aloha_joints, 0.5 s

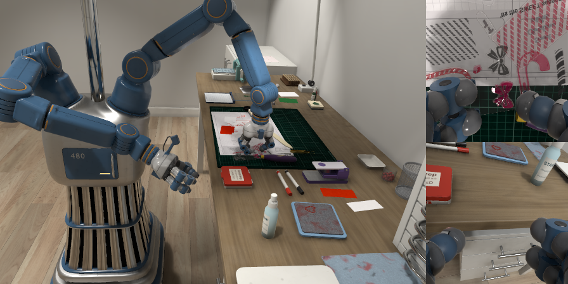R joints -1 91 48 97 10 -25 -15, 417 340 816, 29 86 -42, 95 -23 19, 55, tips 0 -40 116, 15 38 117, -16 39 117. L joints 77 27 12 105 -33 37 -129, 169 586 785, -12 -1 -99, -4 100 0, 30, tips 0 27 107, 15 -25 109, -15 -25 109. Torso joints 108. Camera 1245 309 1345, -89 10 -44, 8 99 5
[1.343, 0.469, 0.208, 1.840, -0.582, 0.649, -2.245, 0.26, 0.000, 0.027, 0.107, 0.015, -0.025, 0.109, -0.015, -0.025, 0.109, -0.015, 1.593, 0.841, 1.688, 0.169, -0.445, -0.256, 0.48, 0.000, -0.040, 0.116, 0.015, 0.038, 0.117, -0.016, 0.039, 0.117, 0.108]

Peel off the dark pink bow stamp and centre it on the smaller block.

[1.333, 0.514, 0.188, 1.833, -0.608, 0.612, -2.221, 0.21, 0.000, 0.023, 0.107, 0.015, -0.022, 0.108, -0.015, -0.022, 0.108, -0.017, 1.593, 0.841, 1.686, 0.170, -0.444, -0.256, 0.49, 0.000, -0.041, 0.116, 0.015, 0.039, 0.117, -0.016, 0.039, 0.117, 0.108]
